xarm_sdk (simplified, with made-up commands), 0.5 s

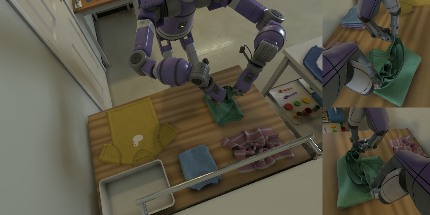R 565 -51 121, -29 0 -96, 67 71 -20, 0, tips 14 43 123, 21 55 125, 4 54 125, -12 50 122. L 561 69 115, -29 1 -96, -68 71 21, 0, tips 16 -47 122, 16 -60 126, 3 -53 124, -13 -50 122. Base. Camera 966 -359 872, -50 6 -86, 31 94 -11
right.set_servo_cartesian([565.3, -51.1, 120.8, -168.1, -11.8, 134.1])
right.set_gripper_position(0)
right.move_thumb(14.4, 43.4, 122.6)
right.move_index(20.7, 55.3, 125.1)
right.move_middle(4.4, 53.6, 124.8)
right.move_ring(-12.3, 49.6, 121.5)
left.set_servo_cartesian([560.7, 69.0, 114.8, 167.4, -11.4, -133.7])
left.set_gripper_position(0)
left.move_thumb(15.9, -46.7, 121.8)
left.move_index(16.0, -59.9, 126.2)
left.move_middle(3.0, -52.6, 124.3)
left.move_ring(-12.7, -49.5, 121.7)
base.move(0.0, 0.0, 0.0)

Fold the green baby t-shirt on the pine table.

right.set_servo_cartesian([609.6, -50.1, 84.1, -165.5, -14.1, 133.4])
right.move_thumb(17.0, 59.5, 115.6)
right.move_index(20.6, 44.6, 120.7)
right.move_middle(4.7, 48.6, 122.5)
right.move_ring(-12.4, 49.5, 121.5)
left.set_servo_cartesian([603.4, 69.3, 80.0, 164.9, -13.7, -132.9])
left.move_thumb(19.3, -70.9, 108.6)
left.move_index(20.0, -36.5, 116.3)
left.move_middle(4.2, -45.0, 120.5)
left.move_ring(-12.7, -49.8, 121.7)
base.move(0.0, -0.1, 0.0)
